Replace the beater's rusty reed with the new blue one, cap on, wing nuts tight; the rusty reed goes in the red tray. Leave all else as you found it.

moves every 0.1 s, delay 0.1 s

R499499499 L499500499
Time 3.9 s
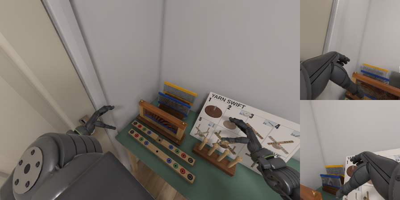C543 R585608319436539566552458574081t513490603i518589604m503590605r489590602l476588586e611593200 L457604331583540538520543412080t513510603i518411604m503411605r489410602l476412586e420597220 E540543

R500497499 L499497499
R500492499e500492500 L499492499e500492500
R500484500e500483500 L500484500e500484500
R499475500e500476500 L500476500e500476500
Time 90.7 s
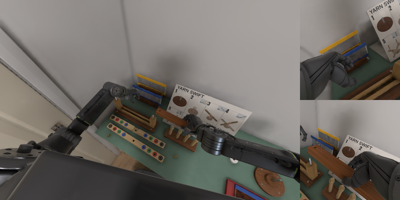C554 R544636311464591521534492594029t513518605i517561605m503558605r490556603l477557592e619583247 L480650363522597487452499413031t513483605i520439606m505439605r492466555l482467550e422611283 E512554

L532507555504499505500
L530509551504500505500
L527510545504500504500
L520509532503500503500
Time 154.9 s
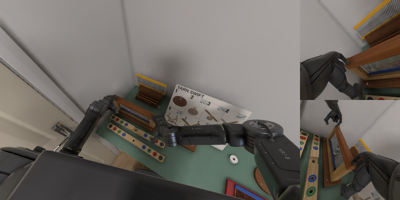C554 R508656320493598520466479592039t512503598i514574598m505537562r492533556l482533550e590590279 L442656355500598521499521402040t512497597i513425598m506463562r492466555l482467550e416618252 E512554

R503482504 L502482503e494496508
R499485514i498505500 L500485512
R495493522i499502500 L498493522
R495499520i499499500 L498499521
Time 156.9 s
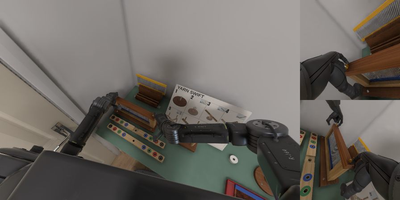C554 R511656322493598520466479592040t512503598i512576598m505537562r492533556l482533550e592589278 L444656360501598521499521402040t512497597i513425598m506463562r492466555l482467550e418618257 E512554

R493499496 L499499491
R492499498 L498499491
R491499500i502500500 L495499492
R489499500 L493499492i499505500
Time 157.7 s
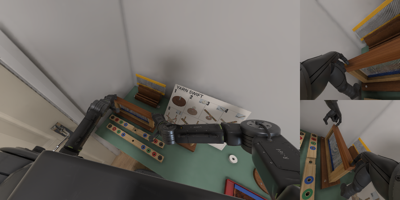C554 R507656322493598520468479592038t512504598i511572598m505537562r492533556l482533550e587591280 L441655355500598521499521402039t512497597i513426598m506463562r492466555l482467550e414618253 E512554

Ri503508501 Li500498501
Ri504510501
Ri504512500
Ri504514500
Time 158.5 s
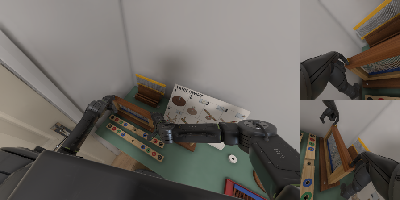C554 R505656324493598521470478593037t512503598i512569598m505537562r492533556l482533550e584592281 L439655355500598521499521402040t512496598i512425599m506463562r492466555l482467550e412617252 E512554

Ri507520499 L493502501
Ri507521499 L492502501
Ri508522499 L492502501
R486500501i509523498
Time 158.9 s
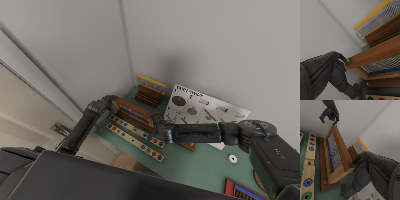C554 R505656324493598521470478593037t512503598i512570598m505537562r492533556l482533550e584592281 L438655355500598521499521402040t512496598i512425599m506463562r492466555l482467550e411617252 E512554

Ri509524498
Ri510525498
Ri510526497
Ri511527497
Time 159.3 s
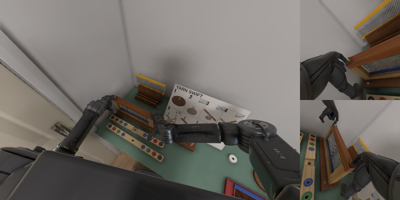C554 R505656324493598521470478593037t512503598i512570598m505537562r492533556l482533550e584592281 L437656355500598521499521402040t512496598i512425599m506463562r492466555l482467550e411617252 E512554

Ri512527496 L498501502
Ri512528496 L500500503
Ri513529495 L500492503
Ri514529495 L498485503
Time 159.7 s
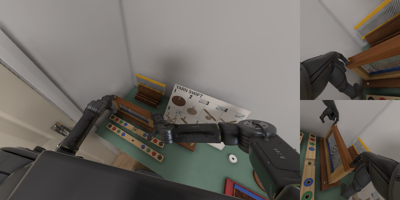C554 R505656324493598521470478593038t512503598i511571598m505537562r492533556l482533550e584592281 L438655356500598521499521402040t512496598i512425599m506463562r492466555l482467550e411617253 E512554

Ri514530495 L497486513
Ri515530494 L496494524
L496501523
Ri516530494 L496502514
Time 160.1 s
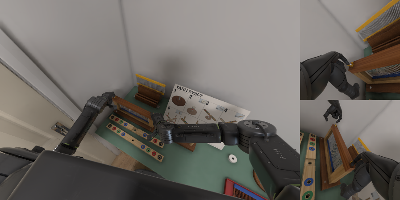C554 R505656324493598520470478593038t512503598i511572598m505537562r492533556l482533550e584592281 L438651361500598521499521402040t512496598i512425599m506463562r492466555l482467550e412616259 E512554

Ri517531494 L496502505
L496501501500500500500
Ri518531493
Ri518530493
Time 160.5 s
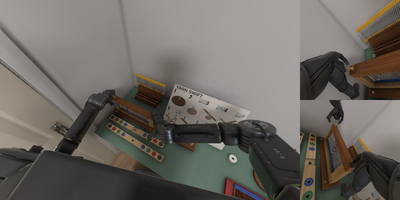C554 R505656323493598520470478593038t512503598i511572598m505537562r492533556l482533550e584592281 L438651363500598521499521402040t512496598i512425599m506463562r492466555l482467550e412616260 E512554

Ri519530493
hold
L496502501
L496503502
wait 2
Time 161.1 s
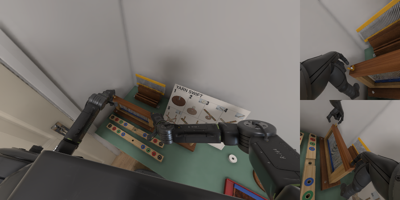C554 R505656323493598520470478593038t512503598i511572598m505537562r492533556l482533550e584592281 L439651363500598521499521402040t512496598i512425599m506463562r492466555l482467550e412616261 E512554

hold
L500503498
L504505496
L504511496
L502515498
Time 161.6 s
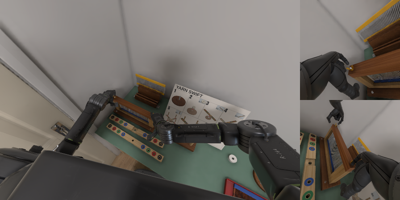C554 R505656323493598520470478593038t512503598i511572598m505537562r492533556l482533550e584592281 L440652362500598521499521402040t512496598i512425599m506463562r492466555l482467550e414617260 E512554

L500514497
L499508496
L498504494
L496502493
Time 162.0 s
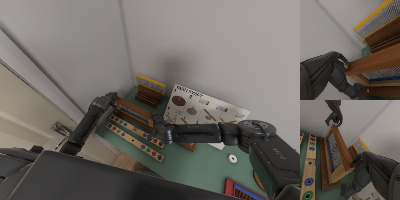C554 R505656323493598520470478593038t512503598i511572598m505537562r492533556l482533550e584592281 L441656361500598521499521402040t512496598i512425599m506463562r492466555l482467550e415618258 E512554

L494502493
L492502493i500503499
L490501493i500506499
L489501493i500508500
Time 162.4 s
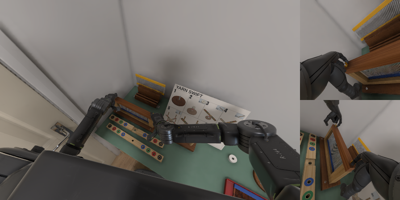C554 R505656323493598520470478593038t512503598i511572598m505537562r492533556l482533550e584592281 L441656358500598521499521402043t512497597i513418598m506463562r492466555l482467550e414618255 E512554

L488501493i499510500
L488501493i498512500
Li498514500
L490501496500499499500i496516500
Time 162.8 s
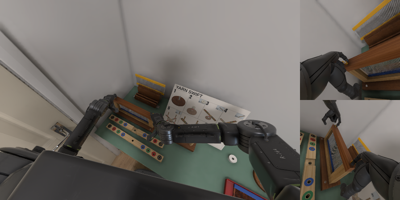C554 R504656323492598520470478593038t512503598i511572598m505537562r492533556l482533550e583592281 L439656356500598521498521402044t512497597i516416598m506463562r492466555l482467550e411617253 E512554

Li496518499
Li495519499
Li495521499
Li495522498
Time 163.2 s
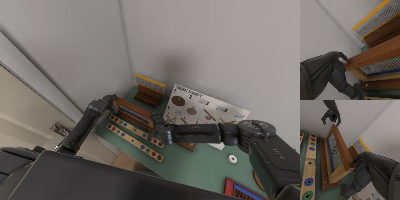C554 R504656323493598520470478593038t512503598i511572598m505537562r492533556l482533550e583592280 L439656356500598520497520402044t512497597i516417598m506463562r492466555l482467550e411617253 E512554

Li496523498
Li497523498
R488499502 L494501500i498507499
R496499499e506493502 L502501507i499490502
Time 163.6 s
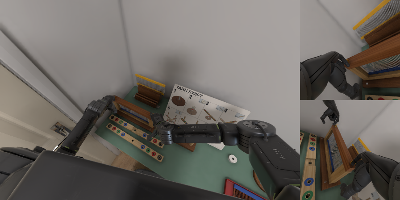C554 R505656323493598521470478593039t512503598i511573598m505537562r492533556l482533550e583592281 L438656355500598521498521402033t512497597i513438596m506463562r492466555l482467550e411617253 E512554

R504496495i519529494 L509499512i499486502
R505488495 L508491510i500489501
R501479498 L506483506i501489500
R497477500i513520493 L503481504i501487500
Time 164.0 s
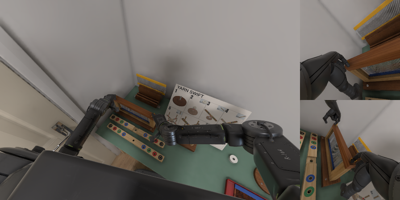C554 R509655321493598519469479593043t512503598i517581599m505537562r492533556l482533550e589591280 L442655357500598521499521402035t512497597i512434598m506463562r492466555l482467550e415618255 E512554

R499483500501498499500i502509497 L500484500i500488500
R503484491504499501500i487483505 L497484490504500500500i500498500
R507481481507499502500i485478505e514498491 L495480478508500500500i500502500
R511479471511499504500i491483503e520501483 L494478466513500500500i500503500
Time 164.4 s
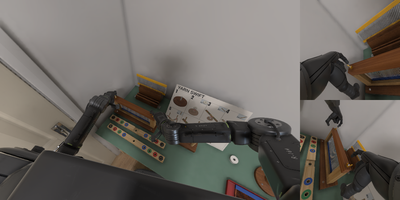C554 R510648319492597522467477591047t512503598i519589597m505537562r492533556l482533550e595588277 L443648355501597523499523403042t512497598i513422598m506463562r492466555l482467550e415617250 E512554

R513479467514500505500i496492500e521504478 L493477460515500500500i500502500
R512482470513500505500 L493481464514500500500
R509486477510500504500 L494486472511500500500
R506492487506500502500i500499500 L496492484
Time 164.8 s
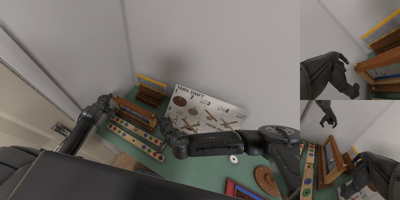C554 R513641311487593535468463587040t512503598i513576598m505537562r492533556l482533550e600589273 L441641346501593537499537407040t512497598i513424598m506463562r492467555l482467550e413616238 E512554

R503497494
hold
hold
hold
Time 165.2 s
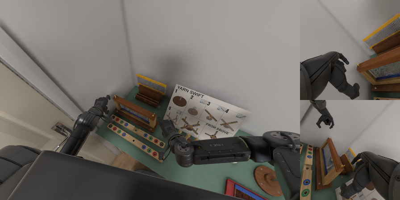C554 R514639308486591539468458585040t512503598i513576598m505537562r492533556l482533550e602590270 L440640342501591542499542409040t512497598i513424598m506463562r492467555l482467550e413615232 E512554

R500499498
L500499498
L501499498
L502498497
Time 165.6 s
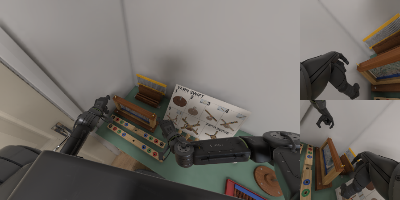C554 R514639308486591539468458585040t512503598i513576598m505537562r492533556l482533550e602590270 L440639342500591542499542409040t512497598i513424598m506463562r492467555l482467550e413615232 E512554

R500499499 L504498497
R500499498 L504498497
hold
hold
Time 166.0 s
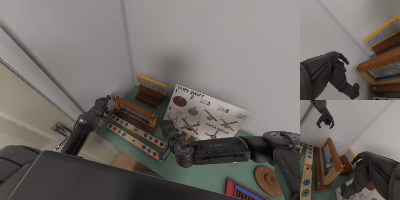C554 R514639308486591539468458585040t512503598i513576598m505537562r492533556l482533550e602590270 L441639341500591542499542409040t512497598i513424598m506463562r492467555l482467550e414616231 E512554

L500499499
hold
hold
hold
